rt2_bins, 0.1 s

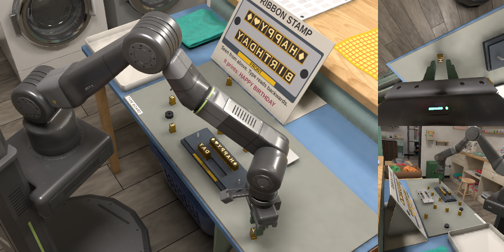R 133 -637 58, 0 0 -100, 69 72 0, 26. Base. Camera -471 -849 1072, 57 39 -72, 56 -83 -1

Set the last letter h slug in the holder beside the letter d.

0 128 128 124 128 128 128 194 128 128 128
